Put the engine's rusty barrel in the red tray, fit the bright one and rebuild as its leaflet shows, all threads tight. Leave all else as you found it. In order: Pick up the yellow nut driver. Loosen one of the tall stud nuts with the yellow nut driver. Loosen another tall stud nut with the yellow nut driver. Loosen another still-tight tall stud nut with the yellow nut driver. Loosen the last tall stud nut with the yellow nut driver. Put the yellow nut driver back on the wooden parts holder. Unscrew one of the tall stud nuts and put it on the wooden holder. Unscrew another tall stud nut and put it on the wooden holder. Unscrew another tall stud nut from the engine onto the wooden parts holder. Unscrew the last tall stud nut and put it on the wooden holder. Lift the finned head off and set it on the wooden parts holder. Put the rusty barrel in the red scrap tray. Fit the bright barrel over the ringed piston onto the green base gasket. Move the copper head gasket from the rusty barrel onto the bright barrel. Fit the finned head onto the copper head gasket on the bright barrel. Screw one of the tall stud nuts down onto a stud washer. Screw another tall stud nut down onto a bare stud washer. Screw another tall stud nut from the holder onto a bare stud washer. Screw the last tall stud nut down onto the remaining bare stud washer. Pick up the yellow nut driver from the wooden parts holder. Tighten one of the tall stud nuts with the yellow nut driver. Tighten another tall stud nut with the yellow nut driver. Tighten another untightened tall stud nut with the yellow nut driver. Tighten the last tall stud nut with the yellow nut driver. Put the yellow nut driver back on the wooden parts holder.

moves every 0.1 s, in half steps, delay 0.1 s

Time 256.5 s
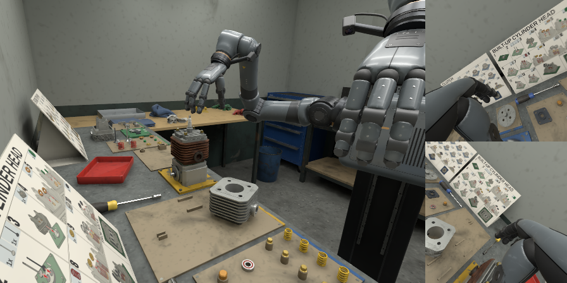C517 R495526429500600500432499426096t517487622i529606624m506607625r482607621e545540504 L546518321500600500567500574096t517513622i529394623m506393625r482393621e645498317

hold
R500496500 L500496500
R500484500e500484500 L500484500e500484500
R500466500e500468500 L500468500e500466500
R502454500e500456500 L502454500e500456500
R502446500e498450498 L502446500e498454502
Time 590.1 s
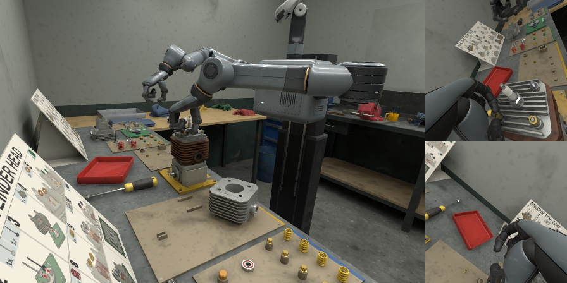C517 R436534495500600500417500444009t517528607i526564609m506543574r487540567e490482594 L476549428500600500594500466000t517465608i525441609m506456575r487460566e584503392

Lt501500498i500504499m500500499
L500500500500498500500t501497498i500506498m500500497r500500497
Lt501496498i500507497
L502500500500490500500i499505498m500500497r500500497
Re502500500 L504500498500456500500m500500497r500500497e506516498
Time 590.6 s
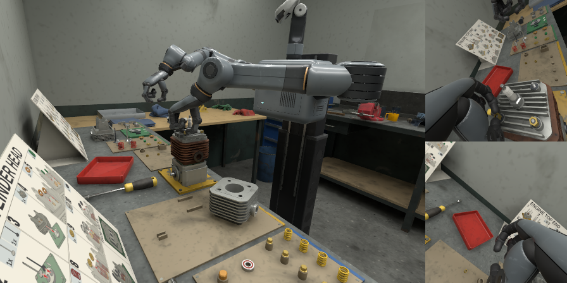C517 R436534495500600500417500444009t517528607i526564609m506543574r487540567e490482594 L476549428501600500595499468000t518465607i525443608m506456572r487459564e584503392

L506500498500422500500t500498500i500502499m500500497r500500497
L506500500500404500500i500503498m500500497r500500497
L506500500498400500500t501497499i500504498m500500497r500500497
L504500500498398500500i500505497m500500497
L504500500498402500500t501496498i500506497m500500497r500499498
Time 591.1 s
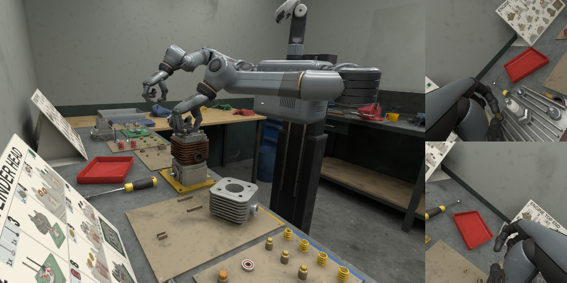C517 R436534495500600500417500444009t517528607i526564609m506543574r487540567e490482594 L477549427501600501590499543000t517464607i525443609m506456567r487459559e578506394

L502500500498436500500t501495498m500500497
L500500500498474500500m500499498r500499499
Lt502494497r500499499
Lt502495498i500504498m500499499
Lt502497499i500503499r500499499
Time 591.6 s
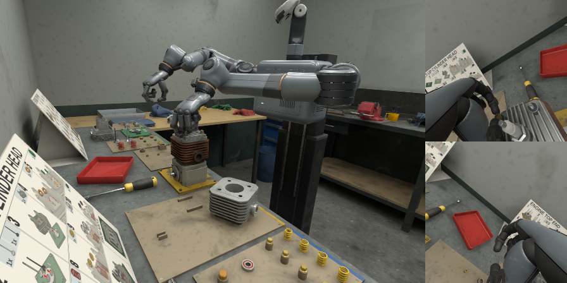C517 R436534495500600500417500444009t517528607i526564609m506543574r487540567e490482594 L477549428500600500567500574000t517465607i525444608m506455564r487458557e572507397

L500502500500504500500t500499500i500501500r500501500
L500502498500514500500t500501500i500499500m500501501r500501501
L498502498502550498500e537492481
L498502498502592498500t500502500i500498500
L498500498500608500500t500502500i500497500
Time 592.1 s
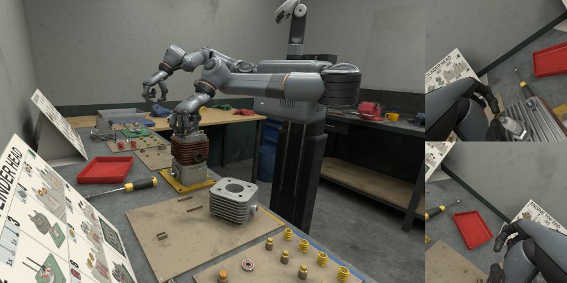C517 R436534496500600500417500444009t517528607i526564609m506543574r487540567e490482594 L477549428501600500579499562001t516466607i525443609m506456564r487458558e576507396

Re500500502 L498500498500606502500t500504500i500496500e545482482
L496498500502578504500t500502500i500497500
L498496500502536504500i500498500
Lm500500503r500500502
Li500499500m500500506r500501505
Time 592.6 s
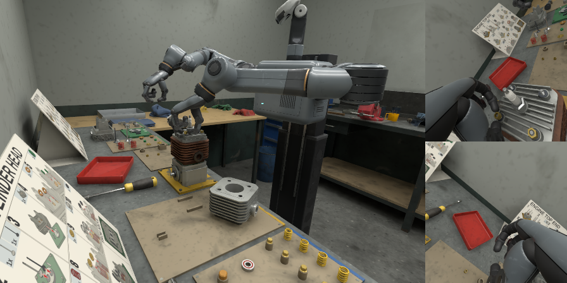C517 R436534495500600500417500444009t517528607i526564609m506543574r487540567e490482594 L476549427500600500600500491006t516469607i525439609m506456564r487458558e585504392

Lt501500500m500501507r500501506
L500500500500522498500m500500506r500501505
L498500502500554498500m500500504r500500504
L496498504500554500500m500500503
L498500502500528502500e494494500
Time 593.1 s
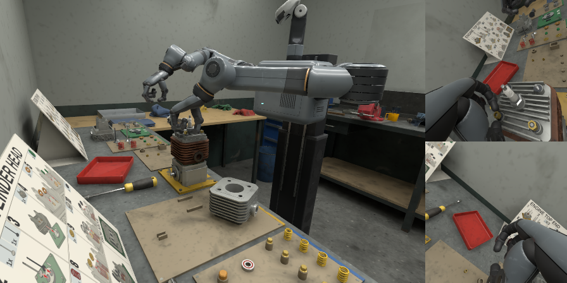C517 R436534495500600500417500444009t517528607i526564609m506543574r487540567e490482594 L476549427500600500594500467006t517470607i525438609m506456573r487460565e584504392

L500500500r500500501
hold
hold
Lt500495500i500505500
hold
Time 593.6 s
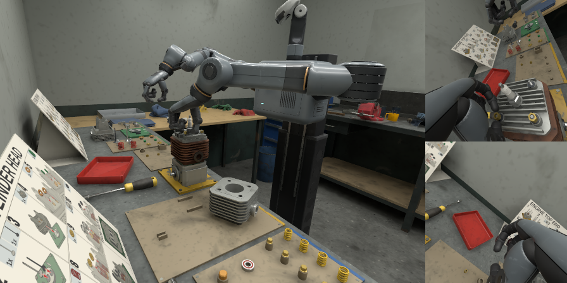C517 R436534495500600500417500444009t517528607i526564609m506543574r487540567e490482594 L476549428500600500592500460006t517469607i525438609m506457575r487460567e584503392

Li500505500
Lt500498500i500505500
Lt500502500i500501500
L500500500500498500500t501499499i500503498m500500499r500500499
Lt501496497i500505496m500500497r500500497
Lt501495497i500506496
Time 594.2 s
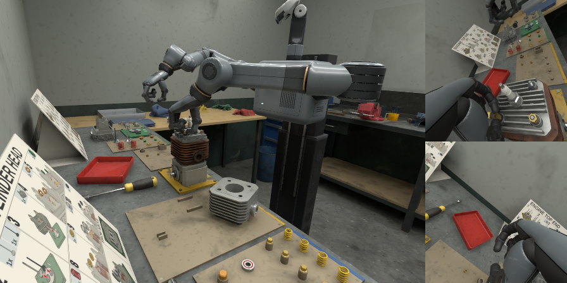C517 R436534495500600500417500444009t517528607i526564609m506543574r487540567e490482594 L475549428500600500592500461000t517466607i525443609m506456574r487460566e584503392

L502500498500498500500t501494498i500507497m500500497r500500497
L502498498500496500500m500500497r500500497
L504500498500472500500m500500497r500500497e506508498
Re498506500 L504500498500436498500m500500497r500500497e506522498
L506500498500412498500t501494498i500507496m500500497r500500497
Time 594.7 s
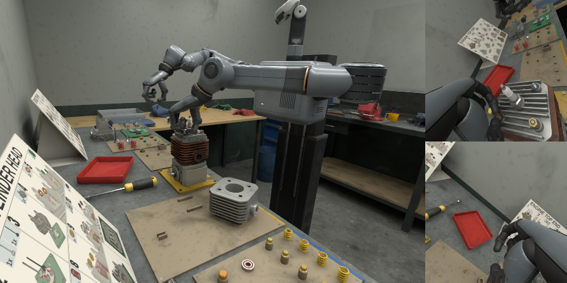C517 R436534495500600500417500444009t517528607i526564609m506543574r487540567e490483594 L476549428501600500599499484000t517464607i525444609m506456569r487459561e585505392

L506500498500400500500
L504500500500394502500m500500497r500499498
L504500500498394502500
L504498500498410500500
L502498500500450500500m500499498r500499499
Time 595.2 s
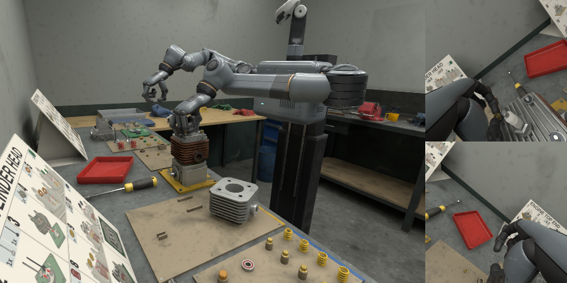C517 R436534496500600500417500444009t517528607i526564609m506543574r487540567e490483594 L477549428500600500572500569000t517464607i525444609m506456565r487459558e574508397

L500496500
hold
L500494498
L500492498
hold
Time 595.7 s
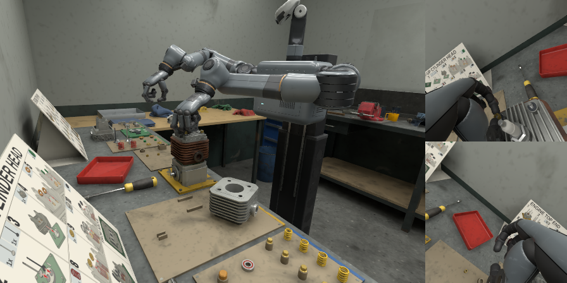C517 R436534495500600500417500444009t517528607i526564609m506543574r487540567e490483594 L477549428500600500567500574000t516464607i525444609m506455563r487458557e572508397

L500492498500500500500
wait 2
L500496498500504502500t502496498i500504497
L500500498500516502500t500499500i500501500
L498500498500556500500t500501500i500499500
L498500498500596498500t500501500i500498500
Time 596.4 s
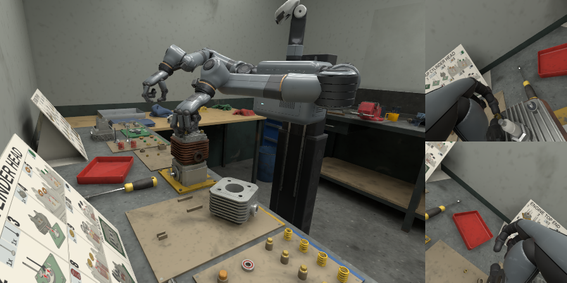C517 R436534495500600500417500444009t517528607i526564609m506543574r487540567e490483594 L477549428500600500574500567000t516465608i525444609m506455563r487458557e576508396

L498502498502614500500t500502500i500498500e564492473
L498502498502610502500t500502500i500497500e543482482
L496496500502572504500t500504500i500495500m500501503r500501503
Re502498500 L498496502502528502500t501503500i501495499m500500506r500501505e508488497
Li500497499m500500506r500502506
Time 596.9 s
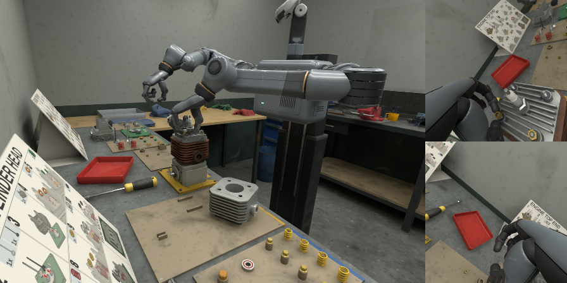C517 R436534495500600500417500444009t517528607i526564609m506543574r487540567e490482594 L476549427500600500600500492005t516469608i525439610m506456565r487458559e585505392

Lm500500506r500501505
Li500501500m500500505r500501504
L500500500500504502500m500500504r500500503
L498502502500536500500m500500503
L498502502500572498500
